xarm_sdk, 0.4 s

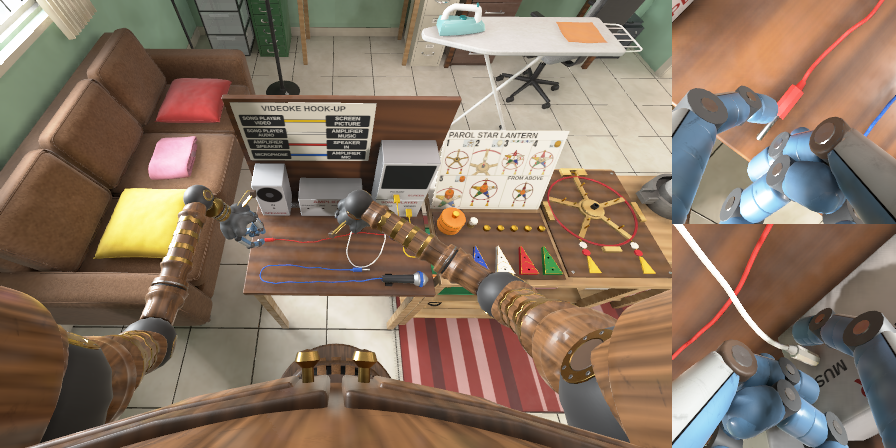R 666 -67 66, 39 -1 -92, 92 -2 39, 0, tips 0 22 148, 23 0 179, 0 -25 102, -22 0 179. L 601 281 43, 2 -45 -89, 3 -89 46, 0, tips 0 -22 145, 20 0 179, 0 24 103, -20 0 179. Base. Head 0 60. Camera 103 2 1009, 49 0 -87, 0 -100 0
right.set_servo_cartesian([665.9, -67.0, 65.8, 156.8, 0.1, 88.5])
right.set_gripper_position(0)
right.move_thumb(0.0, 22.0, 147.6)
right.move_index(22.6, 0.4, 179.1)
right.move_middle(0.0, -24.6, 102.2)
right.move_ring(-22.5, -0.1, 178.6)
left.set_servo_cartesian([600.9, 281.2, 42.9, 152.9, -0.2, 2.0])
left.set_gripper_position(0)
left.move_thumb(0.0, -22.3, 144.9)
left.move_index(20.3, 0.1, 178.5)
left.move_middle(0.0, 24.0, 103.2)
left.move_ring(-20.0, 0.1, 179.1)
base.move(0.0, 0.0, 0.0)
head.move(0.0, 60.2)

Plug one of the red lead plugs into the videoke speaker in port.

right.set_servo_cartesian([666.1, -67.5, 65.7, 156.8, 0.1, 88.5])
right.move_thumb(0.0, 28.0, 138.6)
right.move_index(22.4, 0.5, 179.2)
right.move_middle(0.0, -24.8, 110.1)
right.move_ring(-22.4, -0.3, 178.5)
left.set_servo_cartesian([601.2, 272.8, 21.9, 153.0, -0.3, 2.3])
left.move_thumb(0.0, -27.9, 137.0)
left.move_index(20.2, 0.2, 178.6)
left.move_middle(0.0, 25.5, 111.3)
left.move_ring(-20.2, 0.4, 178.3)
head.move(0.2, 60.2)
